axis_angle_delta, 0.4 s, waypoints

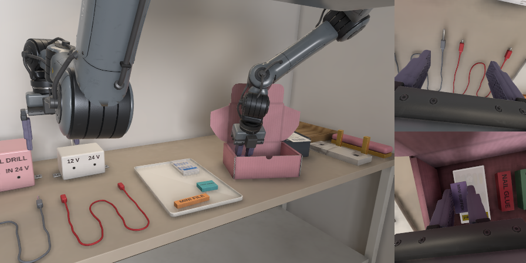R 459 -259 48, 38 -18 -91, -41 -91 1, 25. L 542 295 155, 0 0 -100, -4 -100 0, 94. Base. Camera -241 382 380, 81 -53 -26, -54 -84 3

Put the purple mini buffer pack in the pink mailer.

right position: 0.0 0.0 -0.7; rotation: 0.23 -0.65 -0.73 0.1; gripper: 4.0
left position: 0.0 0.0 0.0
base: 0.0 0.0 0.0
